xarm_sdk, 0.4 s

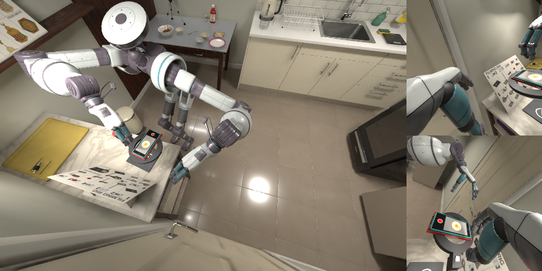R 545 314 1235, 16 15 -98, 22 96 18, 47, tips 21 24 153, 34 91 155, 9 91 155. L 498 622 1191, 26 -34 -90, -95 7 -30, 119, tips 22 14 152, 30 -129 153, 6 -130 155. Base. Camera 609 818 1826, -40 -30 -87, -56 83 -3
right.set_servo_cartesian([544.8, 313.7, 1235.4, 169.4, 7.2, 165.7])
right.set_gripper_position(334)
right.move_thumb(21.3, 23.6, 153.3)
right.move_index(33.6, 90.9, 154.9)
right.move_middle(8.8, 90.6, 154.7)
left.set_servo_cartesian([497.8, 622.0, 1190.7, -161.4, -17.6, -100.1])
left.set_gripper_position(850)
left.move_thumb(21.6, 14.0, 151.5)
left.move_index(29.7, -129.4, 153.5)
left.move_middle(5.9, -129.9, 154.6)
base.move(0.0, 0.0, 0.0)

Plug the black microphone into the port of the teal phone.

right.set_servo_cartesian([604.0, 227.7, 1228.6, 157.1, 7.9, 144.2])
right.set_gripper_position(218)
right.move_thumb(21.8, 34.5, 151.8)
right.move_index(33.1, 79.7, 154.4)
right.move_middle(8.8, 80.0, 153.2)
left.set_servo_cartesian([497.8, 622.4, 1190.4, -161.5, -17.5, -100.0])
left.set_gripper_position(846)
left.move_thumb(21.7, 13.5, 151.4)
left.move_index(29.6, -129.2, 153.6)
left.move_middle(5.7, -130.3, 154.3)
base.move(-0.2, 0.2, 0.0)
